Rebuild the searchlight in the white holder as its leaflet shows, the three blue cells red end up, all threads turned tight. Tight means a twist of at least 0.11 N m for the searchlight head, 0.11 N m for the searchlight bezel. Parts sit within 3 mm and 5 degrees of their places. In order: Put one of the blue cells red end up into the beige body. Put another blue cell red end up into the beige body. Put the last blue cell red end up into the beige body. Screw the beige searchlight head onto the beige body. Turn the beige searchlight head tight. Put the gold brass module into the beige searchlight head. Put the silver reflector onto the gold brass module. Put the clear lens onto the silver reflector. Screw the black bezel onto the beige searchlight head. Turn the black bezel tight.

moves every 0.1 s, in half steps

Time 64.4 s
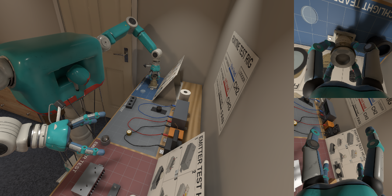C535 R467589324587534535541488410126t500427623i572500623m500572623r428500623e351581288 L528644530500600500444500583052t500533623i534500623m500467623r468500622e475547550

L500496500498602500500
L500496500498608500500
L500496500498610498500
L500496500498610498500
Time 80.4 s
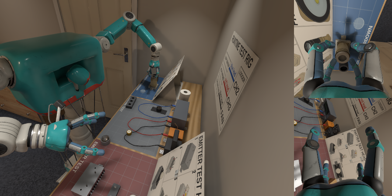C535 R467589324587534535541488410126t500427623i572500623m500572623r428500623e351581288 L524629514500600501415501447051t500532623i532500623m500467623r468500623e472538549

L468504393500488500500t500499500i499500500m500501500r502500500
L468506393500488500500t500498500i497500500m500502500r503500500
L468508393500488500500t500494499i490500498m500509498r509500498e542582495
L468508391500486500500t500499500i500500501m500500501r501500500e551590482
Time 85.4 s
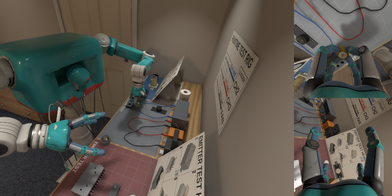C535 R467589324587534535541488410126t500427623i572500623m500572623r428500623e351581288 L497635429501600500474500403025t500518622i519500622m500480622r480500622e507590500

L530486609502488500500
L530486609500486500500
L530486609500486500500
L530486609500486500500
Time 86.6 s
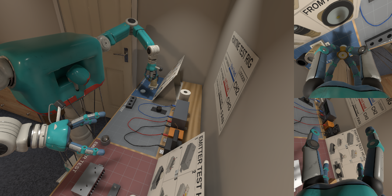C535 R467589324587534535541488410126t500427623i572500623m500572623r428500623e351581288 L518628496500600500502500400025t500518622i519500622m500480622r480500622e475546549

L530486609500486498500
L530488607500488498500i490500496m499512495
L529498602500488500500
L525512591500488500500
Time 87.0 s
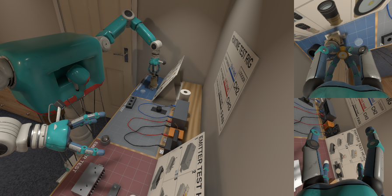C535 R467589324587534535541488410126t500427623i572500623m500572623r428500623e351581288 L526626522500600500513500401025t500518622i519500622m500480622r480500622e470535548

L516526559
L507534526502496500500
L500522508
L500506502
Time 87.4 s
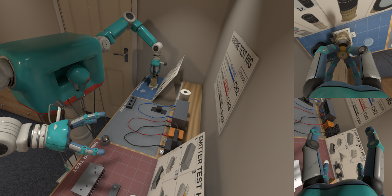C535 R467589324587534535541488410126t500427623i572500623m500572623r428500623e351581288 L528632530500600500517500401025t500518622i519500622m500480622r480500622e471539549

hold
hold
L498506498
L499516496
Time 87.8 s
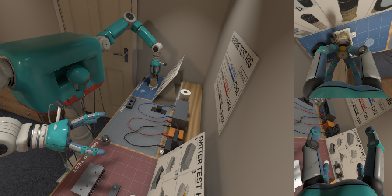C535 R467589324587534535541488410126t500427623i572500623m500572623r428500623e351581288 L528633530500600501517501401025t500518622i519500622m500480622r480500622e471539549

L498518498
L498514500
L498510502
L498510500m499512495
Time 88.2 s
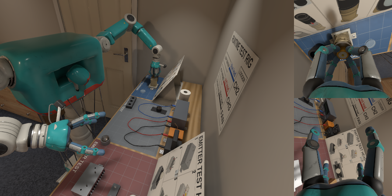C535 R467589324587534535541488410126t500427623i572500623m500572623r428500623e351581288 L528636529500600501517501401025t500518622i519500622m500480622r480500622e472542550

Lm499512495
L500500500m499512495
Lm499512495
Lm499512495
Lt500495497i493500497m499509496r509500496
Lt500498499i497500499m500503499r503500499
Lt500501500i501500500m500499500r499500500
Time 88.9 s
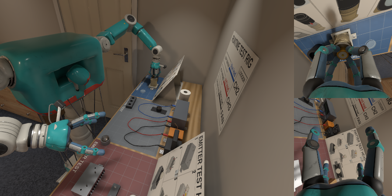C535 R467589324587534535541488410126t500427623i572500623m500572623r428500623e351581288 L528638529500600501517501401026t500519622i519500622m500479622r480500622e473543550

Lt500502500i502500500m500498500r498500500
Lt500503500i504500500m500497500r497500500
Li503500500
Lt500502500i502500500
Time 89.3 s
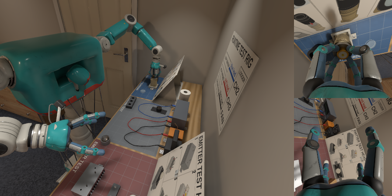C535 R467589324587534535541488410126t500427623i572500623m500572623r428500623e351581288 L528637529500600501517501401031t500521622i522500622m500477622r478500623e473543550

Lt500502500i502500500
Lt500503500r499500500
Lt500502501i502500501m500499501
hold
Lr499500501
L498496502t500505500i505500500m500496500r495500500
L498478500t500513500i516500500m500487500r487500500
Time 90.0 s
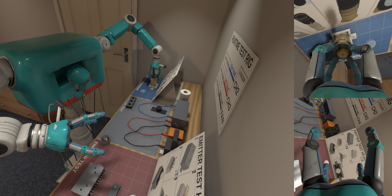C535 R467589324587534535541488410126t500427623i572500623m500572623r428500623e351581288 L528637529500600501517501401040t500527623i526500623m500474623r474500623e472543550

L497460495t500513500i515500500m500487500r486500500
L490446471498496500500i510500500
L477444444498492500500t500504500
L468466420500488500500
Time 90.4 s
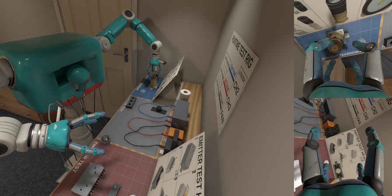C535 R467589324587534535541488410126t500427623i572500623m500572623r428500623e351581288 L525626521501600500521500402062t500538623i538500623m500462623r462500623e470535548

L463492406500488500500m500499500
L462508400500488502500
L462508400500490500500
L461508397500490500500
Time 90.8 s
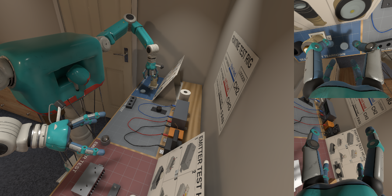C535 R467589324587534535541488410126t500427623i572500623m500572623r428500623e351581288 L516628500501600500529500404063t500538623i539500623m500462623r461500623e473542549

L461506397500488500500
L461508397500488500500e552592487
L460508399500488500500
L460506399500488500500
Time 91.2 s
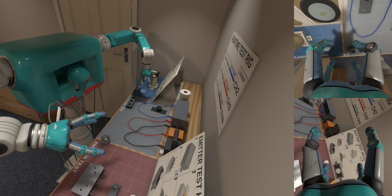C535 R467589324587534535541488409126t500427623i572500623m500572623r428500623e351581288 L508630478500600500537500407063t500538623i539500623m500462623r461500623e484561546

L458508399500488500500
L456508401500488500500
L456508401500488500500
L454506400500490500500
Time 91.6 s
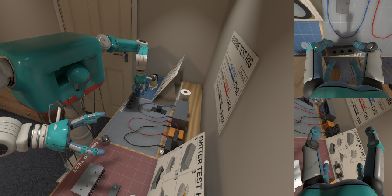C535 R467589324587534535541488409126t500427623i572500623m500572623r428500623e351581288 L498633456500600500545500411063t500538623i539500623m500462623r461500623e497580531

L452506402500490500500
L451508404500488500500
L451508404500488500500e535534387
L449508403500488500500e533510384
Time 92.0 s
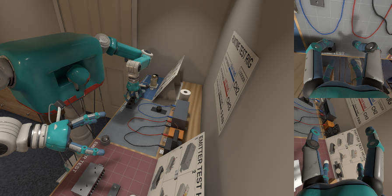C535 R467589324587534535541488409126t500427623i572500623m500572623r428500623e351581288 L487635435500600500553500415063t500538623i539500623m500462623r461500623e505592507

L449508405500488500500e527494383
L448508407500488500500e514502386
L446506407498490500500e504502386
L446506407498490500500e496496387
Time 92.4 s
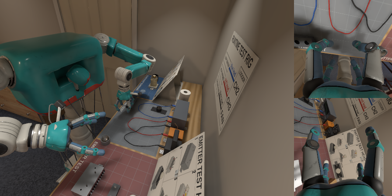C535 R467589324587534535541488409126t500427623i572500623m500572623r428500623e351581288 L476637414500600500560500420063t500538623i539500623m500462623r461500623e508592481

L447508405500488500500e485500388
L447508405500488500500
L447508405498488500500
L449506405498488500500
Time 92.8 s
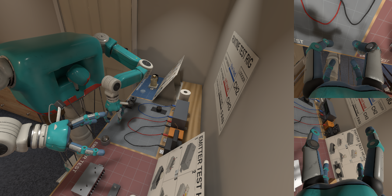C535 R467589324587534535541488409126t500427623i572500623m500572623r428500623e351581288 L465639394500600500567500426063t500538623i539500623m500462623r461500623e502593457

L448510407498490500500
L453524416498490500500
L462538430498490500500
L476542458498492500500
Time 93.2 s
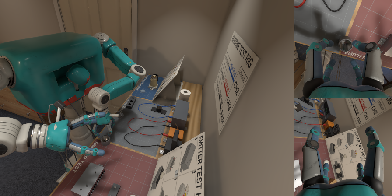C535 R467589324587534535541488409126t500427623i572500623m500572623r428500623e351581288 L455646377500600500572500431063t500538623i539500623m500462623r461500623e492595440

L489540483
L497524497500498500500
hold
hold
